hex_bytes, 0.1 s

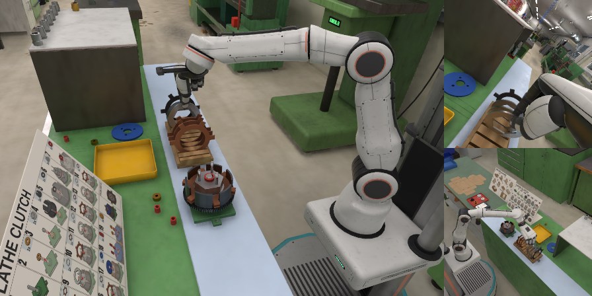R -114 513 976, -3 99 14, -31 -15 94, 0, tips 21 56 176, 23 74 178, 9 62 95, -14 58 85, -30 58 76. Base. Camera 1498, 2 59 81, 100 -4 0

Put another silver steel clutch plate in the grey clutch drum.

7FE824719800800800FF98008008008008008008008017E07FC8077E27F880A7E8800800800
